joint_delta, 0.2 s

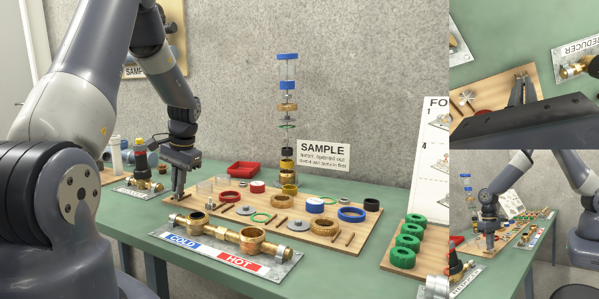R joints -22 46 83 15 48 13, 508 227 42, -1 20 -98, 1 98 20, 7. Torso joints 466. Base. Camera -89 -372 340, 79 57 -23, 58 -81 -4

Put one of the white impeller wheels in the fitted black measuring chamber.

R503500502515497487493 B500500500
